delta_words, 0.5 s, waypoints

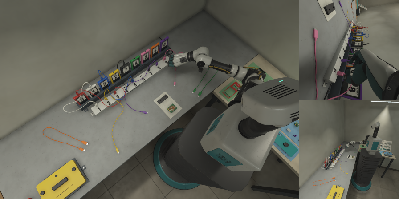R 156 1040 704, -45 70 55, -83 -10 -55, 9, tips 17 30 106, 18 63 108, 7 44 74, -10 40 66, -21 39 60. Base. Camera 1143, 1 93 38, 100 -1 0

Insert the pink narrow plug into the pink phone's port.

R right 22 down 23 near 44 tipnear 31 cw 17 tipright 10 close 2t500502500i500499500m499500500r500500501l501500500 B500500500
